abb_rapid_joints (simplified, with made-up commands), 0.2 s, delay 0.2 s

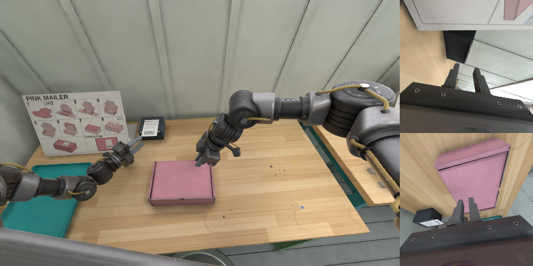R joints 86 8 -102 98 -53 -1 78, 454 62 157, -7 41 -91, -99 -17 0, 13. L joints 40 55 -106 84 54 2 -16, 568 360 82, 90 -42 -11, 13 2 99, 33. Torso joints 818. Base. Head 8 49. Camera 127 11 710, 64 9 -76, 14 -99 0
T_ROB_R: MoveAbsJ [85.6,8.1,-102.1,97.6,-53.5,-1.1,78.2], v10, fine, tool0;
T_ROB_R: g_MoveTo 12.7;
T_ROB_L: MoveAbsJ [40.4,55.5,-105.8,83.9,53.9,1.5,-16.2], v10, fine, tool0;
T_ROB_L: g_MoveTo 33.1;
Set_torso [818.0];
Set_base [0.0,0.0,0.0];
Set_head [7.9,49.4];

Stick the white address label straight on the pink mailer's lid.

T_ROB_R: MoveAbsJ [85.6,8.1,-102.1,97.5,-53.4,-1.0,78.1], v10, fine, tool0;
T_ROB_L: MoveAbsJ [41.2,53.1,-104.8,81.0,52.4,1.4,-15.5], v100, fine, tool0;
T_ROB_L: g_MoveTo 22.1;
